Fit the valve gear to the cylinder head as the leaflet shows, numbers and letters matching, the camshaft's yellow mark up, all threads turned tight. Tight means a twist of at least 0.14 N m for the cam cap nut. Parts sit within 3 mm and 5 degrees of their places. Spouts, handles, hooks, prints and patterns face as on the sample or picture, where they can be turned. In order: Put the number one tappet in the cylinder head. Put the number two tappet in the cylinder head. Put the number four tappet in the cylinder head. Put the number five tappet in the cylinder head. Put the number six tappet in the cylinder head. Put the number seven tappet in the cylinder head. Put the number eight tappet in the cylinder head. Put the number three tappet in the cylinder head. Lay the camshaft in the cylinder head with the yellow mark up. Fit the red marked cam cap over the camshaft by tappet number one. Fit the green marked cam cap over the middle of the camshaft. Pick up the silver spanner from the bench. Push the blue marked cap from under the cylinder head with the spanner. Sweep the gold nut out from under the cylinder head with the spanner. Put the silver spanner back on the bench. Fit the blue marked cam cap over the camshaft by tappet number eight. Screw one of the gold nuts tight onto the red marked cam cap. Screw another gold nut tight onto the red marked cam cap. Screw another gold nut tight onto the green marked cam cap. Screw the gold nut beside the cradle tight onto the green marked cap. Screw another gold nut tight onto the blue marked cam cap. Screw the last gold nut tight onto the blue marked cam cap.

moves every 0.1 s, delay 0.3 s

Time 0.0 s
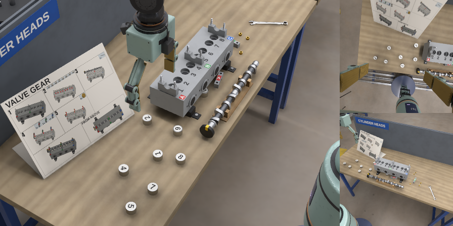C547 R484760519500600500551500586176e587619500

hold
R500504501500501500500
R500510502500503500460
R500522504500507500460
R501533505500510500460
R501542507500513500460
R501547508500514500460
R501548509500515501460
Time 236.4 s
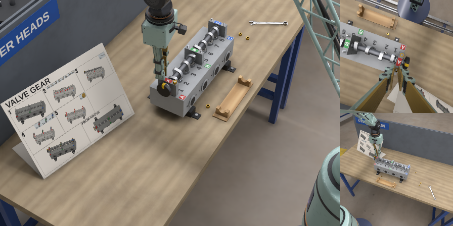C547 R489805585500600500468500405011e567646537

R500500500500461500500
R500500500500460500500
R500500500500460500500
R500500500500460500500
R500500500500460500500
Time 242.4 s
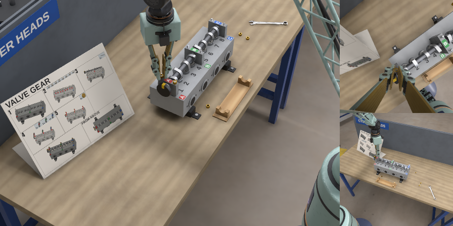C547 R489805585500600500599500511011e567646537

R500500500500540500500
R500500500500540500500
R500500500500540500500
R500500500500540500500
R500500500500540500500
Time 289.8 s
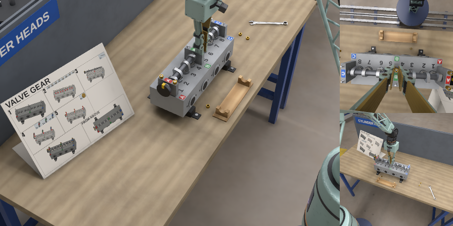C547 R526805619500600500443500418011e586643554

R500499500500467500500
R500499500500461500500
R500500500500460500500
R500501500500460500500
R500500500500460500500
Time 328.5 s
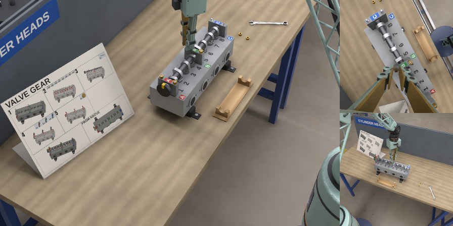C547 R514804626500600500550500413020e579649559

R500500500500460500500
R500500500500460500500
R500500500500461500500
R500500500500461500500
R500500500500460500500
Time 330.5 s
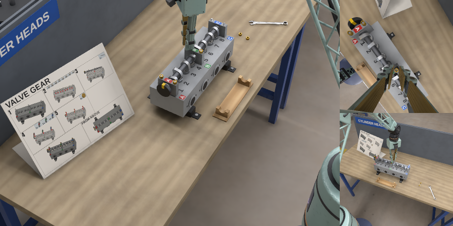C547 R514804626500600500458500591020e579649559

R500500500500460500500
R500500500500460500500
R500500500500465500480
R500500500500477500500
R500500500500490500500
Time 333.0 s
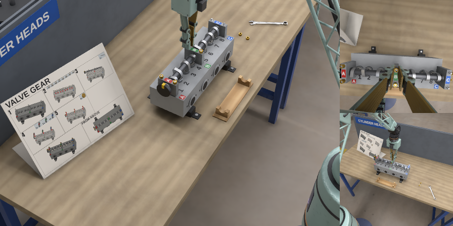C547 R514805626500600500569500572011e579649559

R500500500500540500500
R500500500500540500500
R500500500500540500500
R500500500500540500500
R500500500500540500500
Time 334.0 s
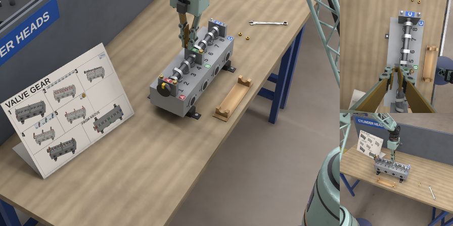C547 R514805626500600500579500439011e579649558

R500500500500540500500
R500500500500540500500
R500500500500540500500
R500500500500540500500
R500500500500540500500
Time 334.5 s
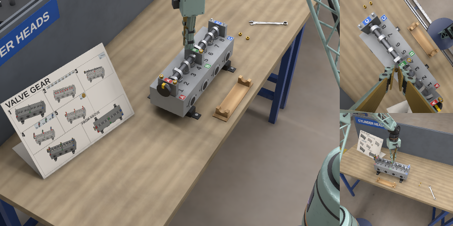C547 R514805626500600500506500400011e579649558

R500500500500530500500
R500500500500513500500
hold
hold
R500500500500497500510
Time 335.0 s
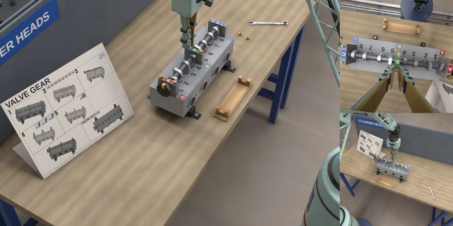C547 R514805626500600500445500417011e579649559

R500500500500492500508
R500500500500479500500
R500500500500466500500
R500500500500461500500
R500500500500460500500
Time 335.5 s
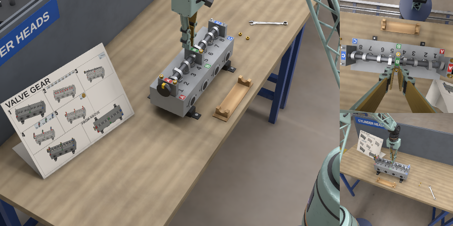C547 R514805626500600500452500412021e579649559

R500500500500460500500
R500500500500461500500
R500500500500460500500
R500500500500460500500
R500500500500461500500
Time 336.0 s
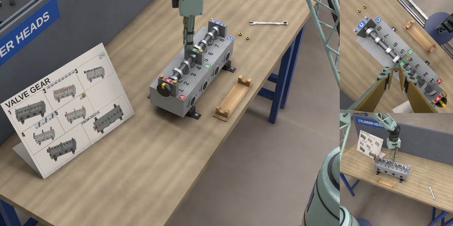C547 R514805626500600500525500403020e579649558

R500500500500461500500
R500499500500460500500
R500499500500460500500
R500500500500460500500
R500501500500460499500
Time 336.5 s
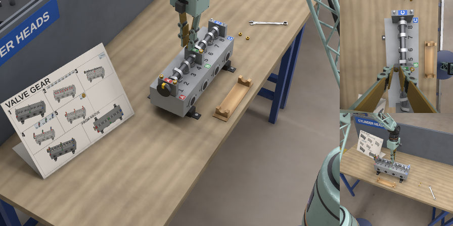C547 R514805626500600500585500447020e579649558

R500500500500461499500
R500500500500461500500
R500500500500460500500
R500500500500460500500
R500500500500460500500
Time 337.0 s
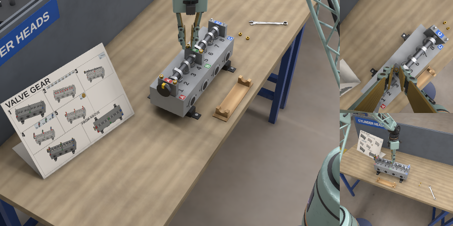C547 R513805626500600500599500513020e579649558

R500499500500460500500
R500500500500460500500
R500500500500461500500
R500500500500461500500
R500500500500460500500
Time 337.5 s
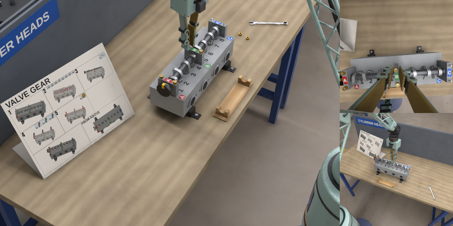C547 R513804626500600500556500583020e579649558

R500500500500460500500
R500500500500460500500
R500500500500461500500
R500500500500461500500
R500500501500460500500
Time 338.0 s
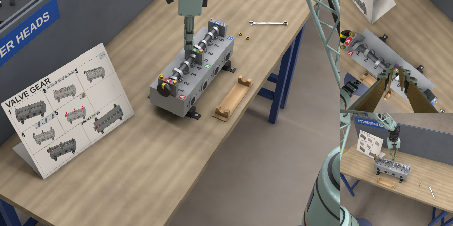C547 R514804626500600500484500599020e579649558

R500500500500460500500
R500500500500461500500
R500499500500460500500
R500500500500460500500
R500500500500466500480
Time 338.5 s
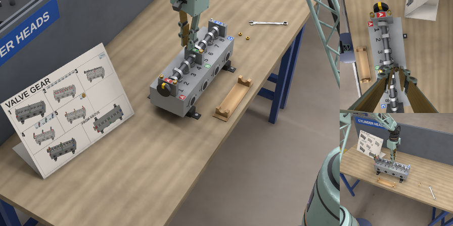C547 R514804626500600500420500560020e579649559

R500500500500480500500
hold
R500500500500502500500
R500500500500512500500
R500500500500527500500
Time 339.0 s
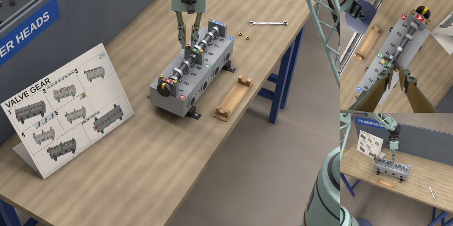C547 R514804626500600500400500509016e579649559

R500500500500537500500
R500500500500540500500
R500500500500540500500
R500500500500540500500
R500500500500540500500
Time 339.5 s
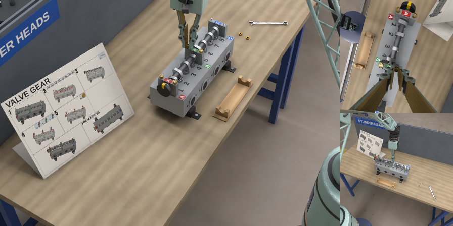C547 R514804626500600500413500549011e579649559

R500500500500541500500
R500500500500540500500
R500500500500540500500
R500500500500540500500
R500500500500540500500
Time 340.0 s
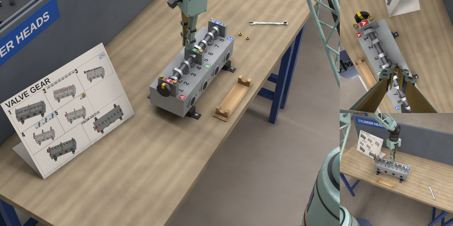C547 R514804626500600500472500596011e579649559

R500500500500540500500
R500500500500541500500
R500500500500541500500
R500500500500540500500
R500500500500540500500
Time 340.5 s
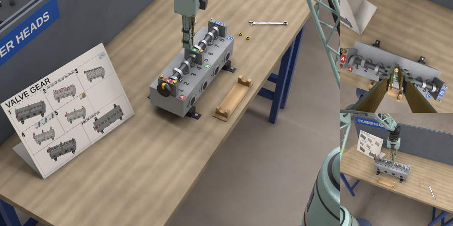C547 R514804626500600500547500588011e579649558

R500500500500540500500
R500500500500540500500
R500500500500540500500
R500500500500540500500
R500500500500540500500
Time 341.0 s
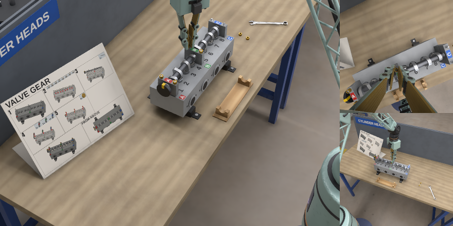C547 R514805626500600500595500531011e579649558

R500500500500540500500
R500500500500540500500
R500500500500540500500
R500500500500541500500
R500500500500540500500
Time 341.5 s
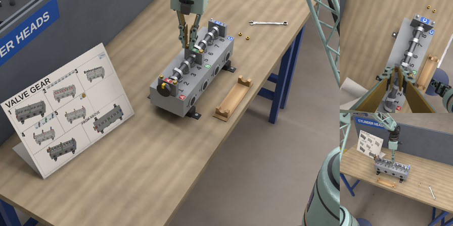C547 R514805626500600500590500456011e579649558

R500500500500540500500
R500500500500540500500
R500500500500540500500
R500500500500540500500
R500500500500540500500
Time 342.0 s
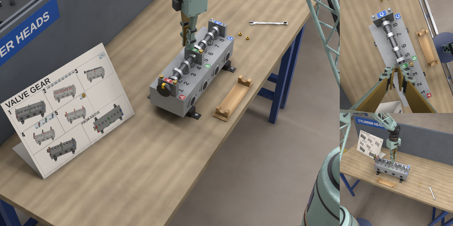C547 R514805626500600500541500409011e579649558

R500500500500540500500
R500500500500539500500
R500500500500526500500
R500500500500510500500
hold
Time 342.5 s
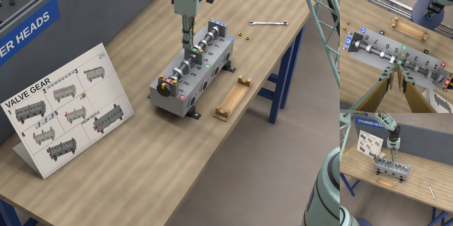C547 R514805626500600500458500409011e579649559

hold
R500500500500497500510
R500500500500492500508
R500500500500479500500
R500500500500466500500
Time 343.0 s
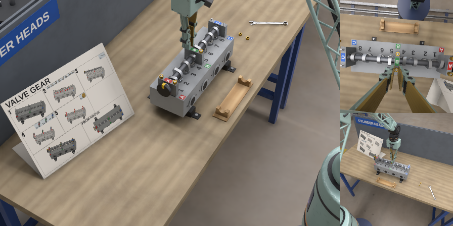C547 R514805626500600500445500417011e579649559

R500500500500461500500
R500500500500460500500
R500500500500460500500
R500500500500460500500
R500500500500461500500
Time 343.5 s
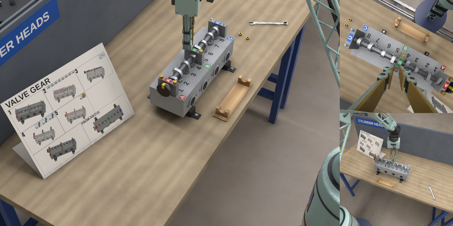C547 R514805626500600500494500400020e579649559

R500500500500460500500
R500500500500460500500
R500500500500460500500
R500500500500461500500
R500500500500461500500
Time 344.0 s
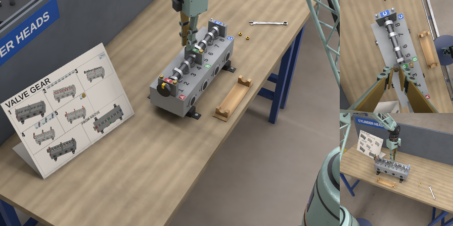C547 R514805626500600500565500424020e579649558

R500500500500460500500
R500500500500460500500
R500499500500460500500
R500499500500460500500
R500500500500460500500
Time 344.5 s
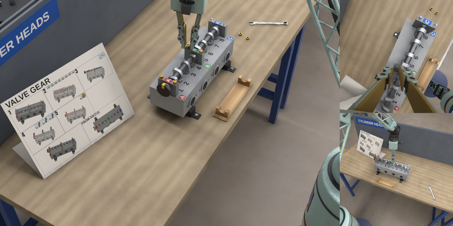C547 R513805626500600500598500482020e579649558

R500501500500461499500
R500500500500461499500
R500500500500460500500
R500500500500460500500
R500500500500461500500
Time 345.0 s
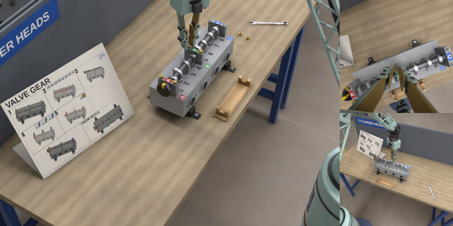C547 R514805626500600500579500561020e579649559

R500500500500460500500
R501499500500460500500
R500500500500460500500
R500500500500461500500
R500500500500460500500
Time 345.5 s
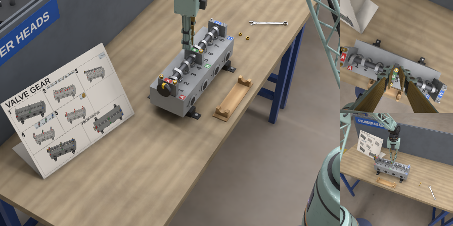C547 R514804626500600500514500599020e579649558

R500500500500460500500
R500500500500461500500
R500500500500461500500
R500500500500460500500
R500500500500460500500
